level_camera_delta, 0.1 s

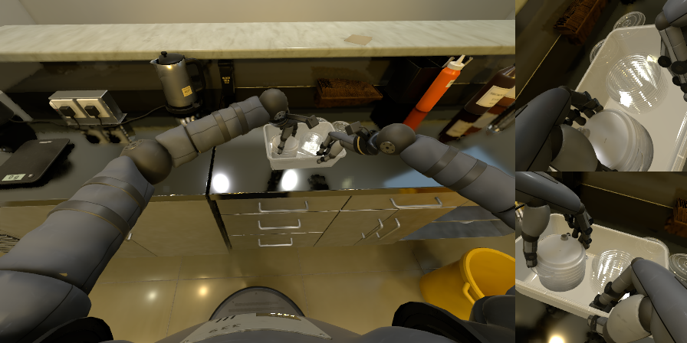R 205 453 425, -47 88 -3, -8 -1 100, 2, tips 15 34 124, 20 50 125, 4 53 124, -13 53 122, -29 52 110. L 102 449 495, 0 100 -1, -50 -1 -87, 85, tips 15 4 125, 21 -96 126, 4 -96 125, -12 -92 121, -28 -93 108. Camera 520, 0 78 63, 100 0 0

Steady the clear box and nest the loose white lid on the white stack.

R500500500499500500498t501512497i500497498m500500500r500499499l500499499 L500500500500500500504t500502500i500498500m500497500r500497500l500498499
